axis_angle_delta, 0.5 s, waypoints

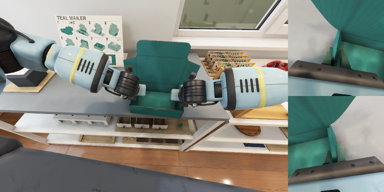R 556 -117 21, 53 0 -85, 2 -100 1, 9. L 548 106 37, 55 2 -84, 3 -100 0, 22. Base. Head 9 52. Camera 205 11 455, 61 9 -78, 15 -99 0

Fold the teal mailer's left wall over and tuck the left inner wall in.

right position: 0.1 0.1 0.0; rotation: 0.35 -0.84 -0.42 1.3; gripper: 0.7
left position: -0.1 0.8 -1.0; rotation: -0.37 0.84 -0.40 0.5; gripper: 0.8
base: 0.0 0.0 0.0
